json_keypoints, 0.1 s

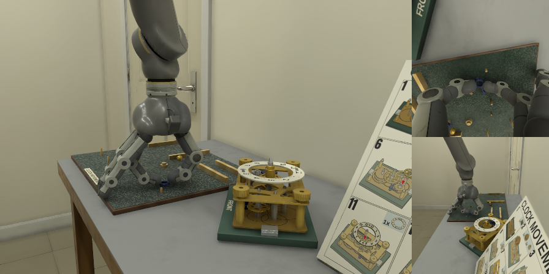R 498 190 20, 0 0 -100, -99 17 0, 12, tips 0 -20 158, 30 116 164, 0 15 160, -30 116 164. Base. Camera 267 -438 267, 45 86 -22, 89 -46 1
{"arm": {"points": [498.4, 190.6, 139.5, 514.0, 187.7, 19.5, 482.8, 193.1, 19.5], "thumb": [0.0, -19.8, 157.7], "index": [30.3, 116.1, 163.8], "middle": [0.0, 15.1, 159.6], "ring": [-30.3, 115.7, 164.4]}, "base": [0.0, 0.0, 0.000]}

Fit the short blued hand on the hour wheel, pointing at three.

{"arm": {"points": [498.4, 190.6, 159.6, 508.3, 188.8, 39.6, 488.6, 192.2, 39.6], "thumb": [0.0, -16.6, 155.8], "index": [30.3, 108.2, 169.2], "middle": [0.0, 10.1, 157.6], "ring": [-30.3, 107.7, 169.9]}, "base": [0.1, 0.0, 0.000]}
